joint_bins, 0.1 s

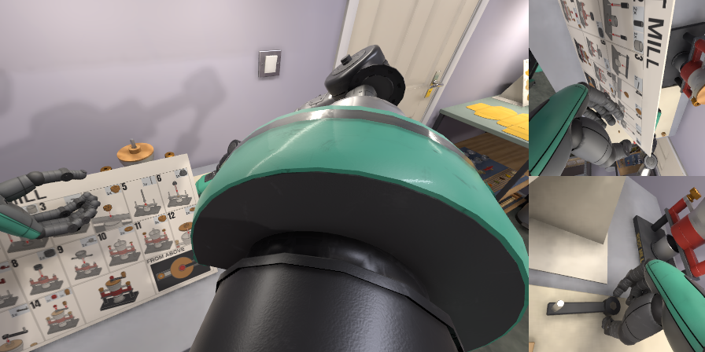R joints 47 102 -88 97 146 -22 -72, 327 -524 26, -1 0 -100, 93 36 -1, 20, tips 15 22 124, 15 71 126, 6 43 74, -10 40 66, -21 39 60. L joints 82 -4 -75 66 103 -68 140, 419 -286 283, -27 -95 -17, 1 -18 98, 30, tips 15 -24 124, 21 -69 126, 4 -69 125, -12 -70 122, -28 -72 109. Torso joints 335. Base. Head -73 38. Camera 44 -83 564, 20 -76 -62, -96 -29 4

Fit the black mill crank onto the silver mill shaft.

128 128 128 128 128 128 128 53 128 128 128 128 128 128 128 128 128 128 128 128 128 128 128 128 128 128 128 128 128 128 79 128 128 128 128 128 128 128 128 128 128 128 128 128 128 128 128 128 128 128 128 128
